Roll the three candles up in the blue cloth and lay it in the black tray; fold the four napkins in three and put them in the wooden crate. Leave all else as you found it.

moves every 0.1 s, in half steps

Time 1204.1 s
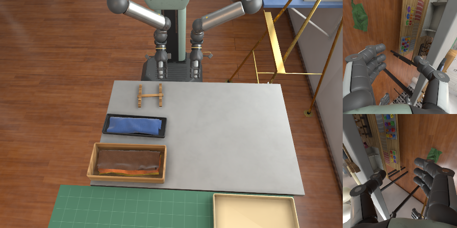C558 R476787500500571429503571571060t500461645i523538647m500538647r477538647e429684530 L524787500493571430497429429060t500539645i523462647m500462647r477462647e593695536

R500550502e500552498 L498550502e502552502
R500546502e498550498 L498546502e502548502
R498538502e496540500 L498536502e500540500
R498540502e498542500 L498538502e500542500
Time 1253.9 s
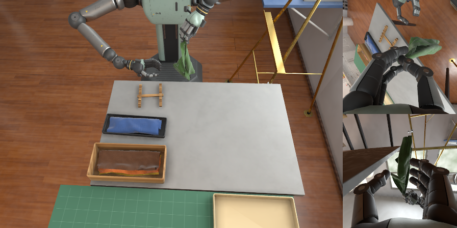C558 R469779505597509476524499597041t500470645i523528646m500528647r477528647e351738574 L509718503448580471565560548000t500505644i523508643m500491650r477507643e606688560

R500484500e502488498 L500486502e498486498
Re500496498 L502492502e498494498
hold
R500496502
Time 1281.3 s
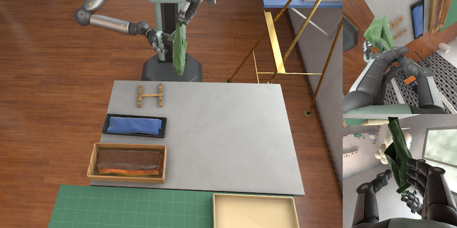C558 R488730497561495421579501561030t500475645i523523647m500523647r477523647e369722560 L505674481457587475456456422000t500503643i523508643m500491650r477507643e584631556

R487504483498508498500e506502496 L490498473
R489502483498508498500 L490498473
R489502479496510498500 L490498473
R491502477496510498500 L490498473498500498500
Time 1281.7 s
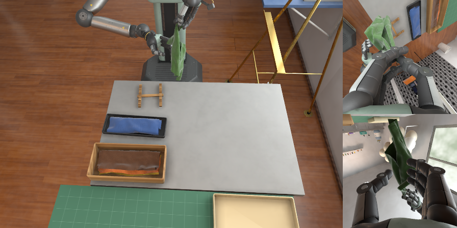C558 R485731492556492417583501556030t500475645i523523647m500523647r477523647e371723559 L503674474457587475456456422000t500503643i523508643m500491650r477507643e579630553

R491502479498510498500 L492498472
R489502477498510498500 L490498473
R491502477496510496500 L490498473
R493502476496510496500t500499500i500501500m500501500r500501500 L490496473
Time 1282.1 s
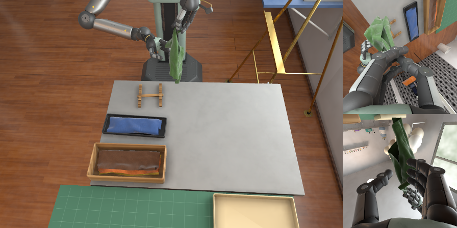C558 R483731486549489414587500550030t500475645i523523647m500523647r477523647e373726558 L501674468458587475456456422000t500503643i523508643m500491650r477507643e572630550

R491502477496510498500 L492496472
R489500477496510498500 L492498472
R491502479498508498500e513502491 L492498474
R493502482498508498500 L493498478
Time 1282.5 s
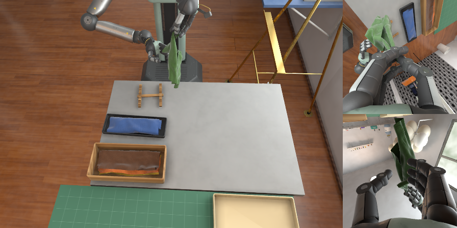C558 R480732481543487411590500544032t500475645i523524647m500524647r477524647e376728557 L499674461458587475456456422000t500503643i523508643m500491650r477507643e565630547

R495500486498506498500 L495498484
R497500490498504498500 L495498490
L500498496
L500498500
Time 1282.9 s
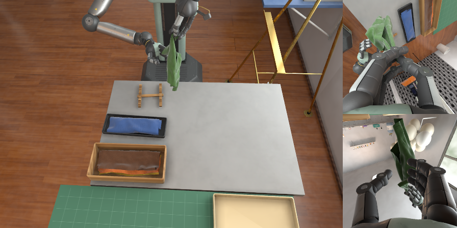C558 R479732479541485410591500541032t500475645i523524647m500524647r477524647e378729556 L498674459458587475456456422000t500503643i523508643m500491650r477507643e562630545

hold
R500498502
hold
hold
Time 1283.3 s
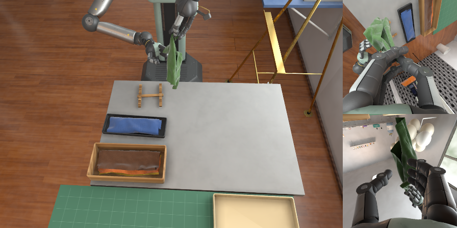C558 R479732479541485410591500541032t500475645i523524647m500524647r477524647e378729556 L498674459458587475456456422000t500503643i523508643m500491650r477507643e562630545

hold
hold
hold
hold
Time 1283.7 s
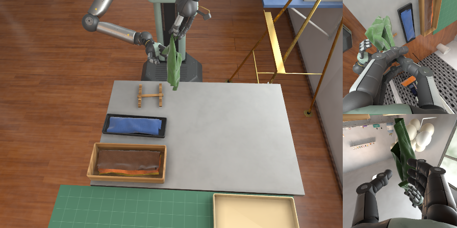C558 R479732479541485410591500541032t500475645i523524647m500524647r477524647e378729556 L498674459458587475456456422000t500503643i523508643m500491650r477507643e562630545

hold
hold
hold
hold
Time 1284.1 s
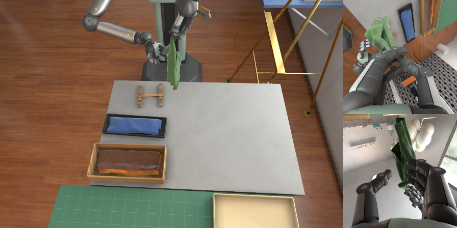C558 R479732479541485410591500541032t500475645i523524647m500524647r477524647e378729556 L498674459458587475456456422000t500503643i523508643m500491650r477507643e562630545

hold
hold
R502498500498502504500
R502498498496504506500t500501500i500499500m500499500r500499500
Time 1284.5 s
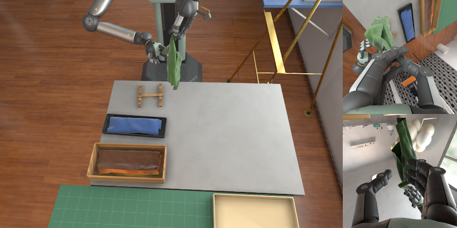C558 R480732478540485410591502540032t500475645i523524647m500524647r477524647e378729556 L498674459458587475456456422000t500503643i523508643m500491650r477507643e562630545

R504498494493506510500
R505498490491508513500
R507496488489510517500t500501500m500499500
R509496487489512519500t500502500i500499500m500499500r500499500
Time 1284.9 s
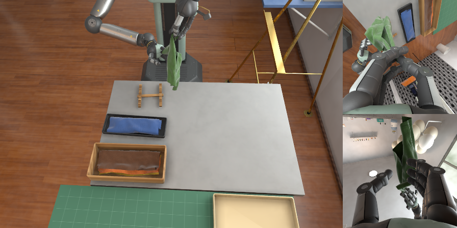C558 R481732476536483408593515534030t500475645i523523647m500523647r477523647e382731555 L498674459458587475456456422000t500503643i523508643m500491650r477507643e562630545

R509498487487512517500m500499500
R507498488487512517500t500502500i500498500m500499500r500498500
R507498488487512519500t500503499i500497499m500499500
R507496488489512519500t500501500m500499500r500498500
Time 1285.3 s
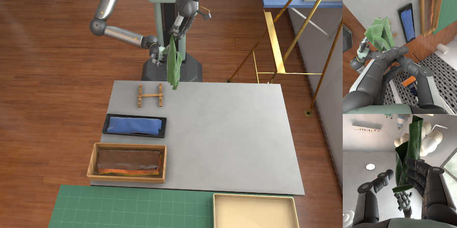C558 R482732473531480407593528525027t500477645i523521647m500522646r477521647e388734552 L498674459458587475456456422000t500503643i523508643m500491650r477507643e562630545

R507498488489512519500t500502500e527502484
R507498488487510517500t500501500i500499500m500499500
R505498488487510515500t500502500r500498500
R505496490489510515500t500501500m500498500r500499500e522514499
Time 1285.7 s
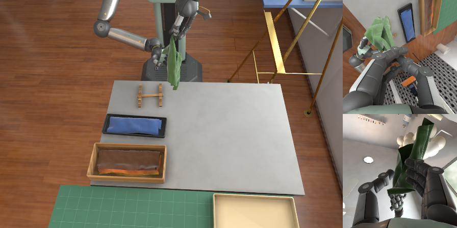C558 R483732469527475407590542515024t500479645i523519646m500521646r477520647e394735550 L498674459458587475456456422000t500503643i523508643m500491650r477507643e562630545

R505496492493508512500e516518505
R502498496496506508500e510516507
R500498500t500499500
R500498502498500500500
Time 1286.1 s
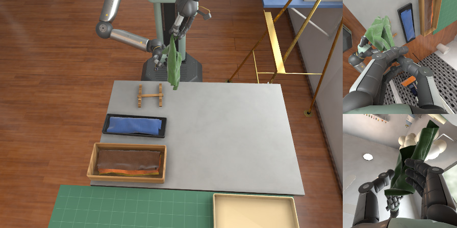C558 R484731468524474407587548509022t500479645i523519646m500519646r477519647e396738551 L498674459458587474456456422000t500503643i523508643m500491650r477507643e562630545

hold
R500500502
hold
R500498502
R500496500t500501500
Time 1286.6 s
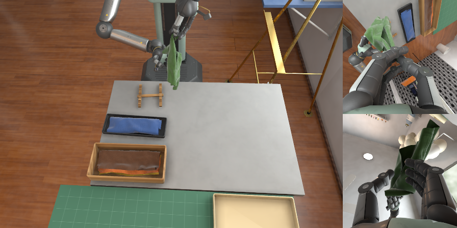C558 R484732468525473407587548509023t500479645i523519646m500519646r477519647e396738551 L498674459458587475456456422000t500503643i523508643m500491650r477507643e562630545

R502496496
R502496494
R502494492
R503492490
